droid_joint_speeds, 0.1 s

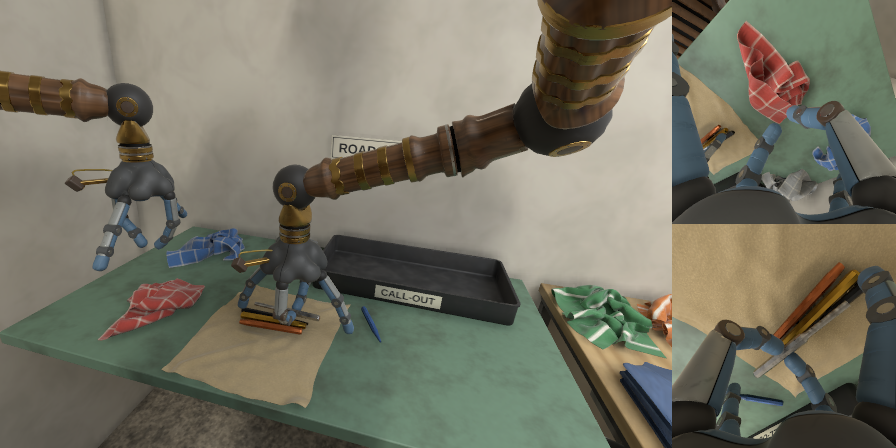R joints 22 69 -117 102 62 -71 91, 515 22 39, 0 0 -100, 100 -2 0, 9, tips 0 -14 163, 121 0 174, 0 15 162, -121 0 175. L joints 78 71 -109 122 64 -85 -31, 509 360 158, 0 -1 -100, -18 98 0, 18, tips 0 19 179, 146 0 158, 0 -19 179, -143 0 160. Torso joints 478. Base. Camera -42 -196 485, 90 22 -36, 26 -96 6

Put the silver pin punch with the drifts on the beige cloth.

[-0.25, -0.08, 0.05, -0.20, 0.00, -0.03, -0.13, 1.00, 0.000, 0.000, 0.000, 0.000, 0.000, 0.000, 0.000, 0.000, 0.000, 0.000, 0.000, 0.000, 0.00, 0.00, 0.00, 0.00, 0.00, 0.00, 0.00, 0.91, 0.000, 0.000, 0.000, 0.000, 0.000, 0.000, 0.000, 0.000, 0.000, 0.000, 0.000, 0.000, 0.000, 0.000, 0.000, 0.00]
